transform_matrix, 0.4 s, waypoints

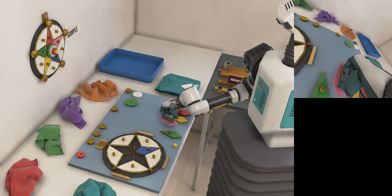R 281 -438 863, 3 -1 -100, 58 -81 3, 2, tips 18 34 106, 19 57 108, 6 44 67, -9 40 60, -21 39 54. Base. Camera 621 958 1938, -14 -82 -55, -99 13 5
matrix: 0.815 0.579 0.032 0.281 0.580 -0.815 -0.015 -0.438 0.017 0.031 -0.999 0.863; gripper: 0.002; thumb: 0.018 0.034 0.106; index: 0.019 0.057 0.108; middle: 0.006 0.044 0.067; ring: -0.009 0.040 0.060; little: -0.021 0.039 0.054
base: 0.000 0.000 0.000

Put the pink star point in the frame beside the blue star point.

matrix: 0.952 0.303 0.052 0.341 0.306 -0.949 -0.078 -0.427 0.026 0.090 -0.996 0.881; gripper: 0.000; thumb: 0.018 0.037 0.104; index: 0.019 0.053 0.106; middle: 0.006 0.045 0.064; ring: -0.010 0.041 0.058; little: -0.021 0.040 0.053
